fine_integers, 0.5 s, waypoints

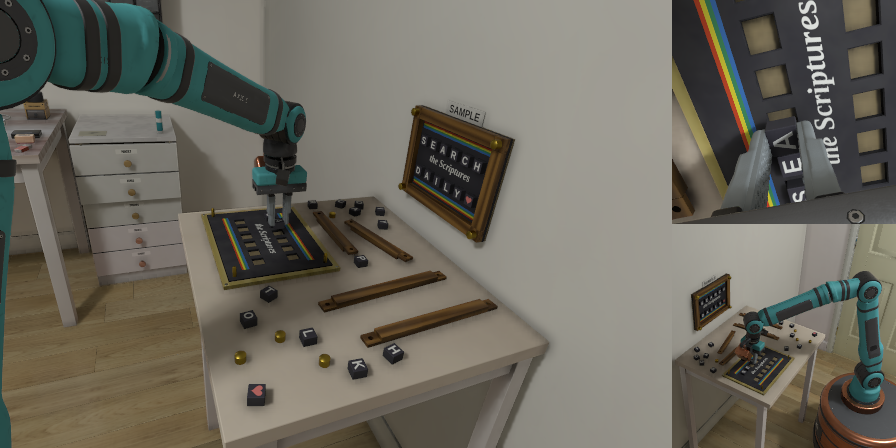R 471 551 825, 0 0 -100, -98 -20 0, 22. Camera 390 -291 1246, 22 87 -45, 97 -20 9
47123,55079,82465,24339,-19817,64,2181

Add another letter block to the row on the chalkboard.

47202,55112,79945,24370,-19844,-45,0
